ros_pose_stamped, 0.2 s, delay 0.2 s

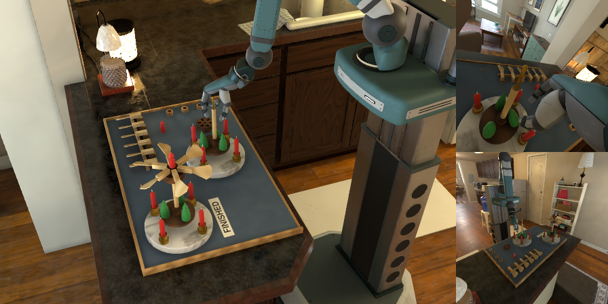R 472 -204 1061, 20 17 -96, 65 -76 0, 20, tips 15 22 124, 16 70 125, 6 43 73. Base. Camera 955 994 2008, -31 -70 -65, -91 41 -1
pose: {position: {x: 0.4717, y: -0.2039, z: 1.0615}, orientation: {x: -0.929, y: -0.344, z: -0.127, w: 0.046}}
gripper: {position: 0.0202}
thumb: {thumb_x: 0.0155, thumb_y: 0.0217, thumb_z: 0.1240}
index: {index_x: 0.0156, index_y: 0.0703, index_z: 0.1247}
middle: {middle_x: 0.0064, middle_y: 0.0434, middle_z: 0.0735}
base: {forward: 0.0000, left: 0.0000, turn_left: 0.000}

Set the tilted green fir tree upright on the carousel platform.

pose: {position: {x: 0.4756, y: -0.1840, z: 1.0562}, orientation: {x: -0.921, y: -0.369, z: -0.119, w: 0.051}}
gripper: {position: 0.0119}
thumb: {thumb_x: 0.0156, thumb_y: 0.0291, thumb_z: 0.1232}
index: {index_x: 0.0160, index_y: 0.0634, index_z: 0.1243}
middle: {middle_x: 0.0062, middle_y: 0.0433, middle_z: 0.0729}
